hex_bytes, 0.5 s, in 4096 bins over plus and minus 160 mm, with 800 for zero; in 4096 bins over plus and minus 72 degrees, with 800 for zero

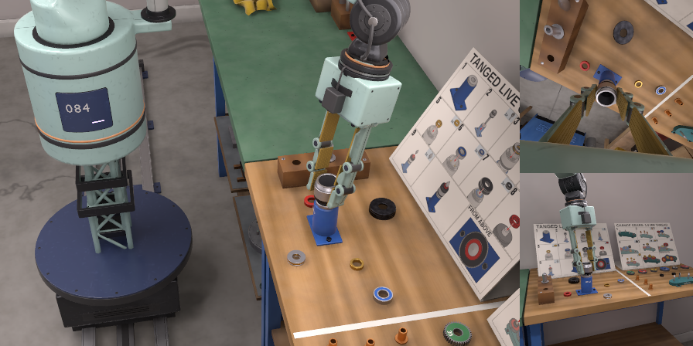R 129 827 971, -20 97 -14, 56 0 -83, 49. Camera 940, 0 63 77, 100 0 0

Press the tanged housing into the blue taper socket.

82B80289A800800800C88
